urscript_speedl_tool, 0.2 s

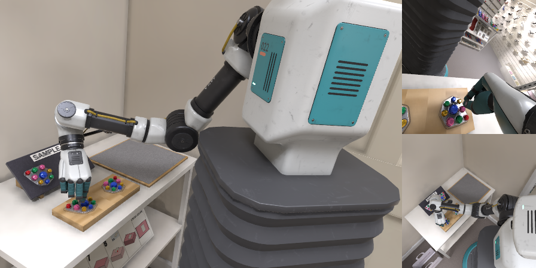R -261 521 678, 0 100 -1, 49 0 -87, 0, tips 14 39 125, 17 50 125, 6 44 74, -10 40 66, -21 39 60. Base. Camera 591, 6 38 92, 99 -15 0

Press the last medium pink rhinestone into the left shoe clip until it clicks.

speedl(in_tool([0.004, 0.033, -0.099, -0.01, 0.00, 0.13]), a=5)
rq_move(255)
set_thumb([-0.004, -0.045, 0.009])
set_index([-0.007, 0.045, 0.010])
set_middle([0.000, 0.000, 0.000])
set_ring([0.000, 0.000, 0.000])
set_little([0.000, 0.000, 0.000])
set_base([0.000, 0.000, 0.00])
